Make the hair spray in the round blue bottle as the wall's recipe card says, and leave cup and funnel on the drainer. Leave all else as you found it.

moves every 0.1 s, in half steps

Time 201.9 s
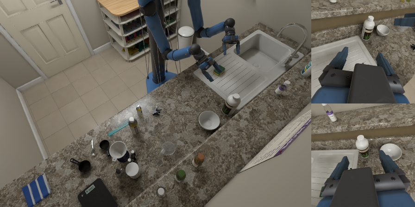C558 R593728442563551442433500426094e515748522 L632733498504550414400500495088e591754596

B500459500
B500456500
B500453500
B500450499
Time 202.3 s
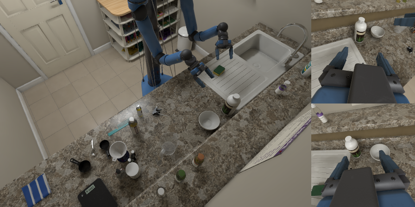C558 R578728430563551442433500426094e499748511 L616732486504550414400500495088e576754584

B500448499
B500445500
B500444500
B500442500
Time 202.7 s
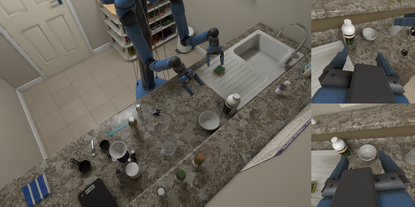C558 R558728414563551442432500426094e480748496 L597732471504550414400500496088e557754569

B500440500
B500438500
B500437500
B500436500
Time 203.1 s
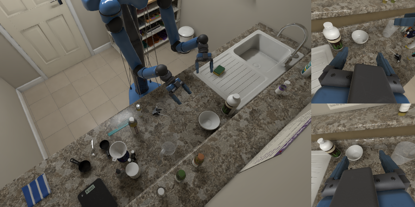C558 R536728398563551442432500426094e459748479 L575732454504550414400500496088e535754553

L498500499 B500435500
B500433500
B500433500
B500433500
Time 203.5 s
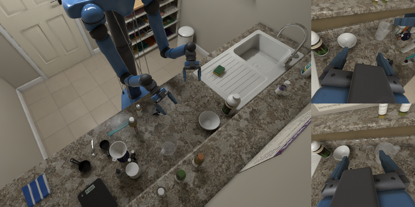C558 R513728380563551442432500426094e435748461 L551733436504550414400500496088e512754535

B500433500
B500433500
B500434500
B500434499
